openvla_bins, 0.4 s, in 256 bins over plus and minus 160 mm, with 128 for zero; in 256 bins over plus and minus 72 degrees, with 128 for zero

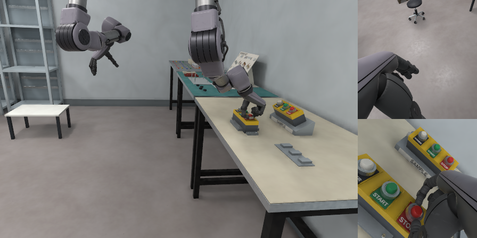R 324 -2 1083, -5 94 34, 96 -6 29, 13, tips 15 26 108, 23 65 109, 5 43 69, -11 40 61, -27 37 55. L -382 -266 1257, 19 76 63, 96 -27 4, 96, tips 15 12 123, 26 -105 124, 5 -106 125, -16 -106 122, -40 -102 103. Base. Camera 1211, 4 -94 -34

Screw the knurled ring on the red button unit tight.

125 128 128 126 190 150 0 128 128 128 127 128 128 128 128 124 128 129 126 128 129 126 128 128 128 128 128 128 255 128 128 128 128 128 128 128 128 128 128 128 128 128 128 128 128 128 128
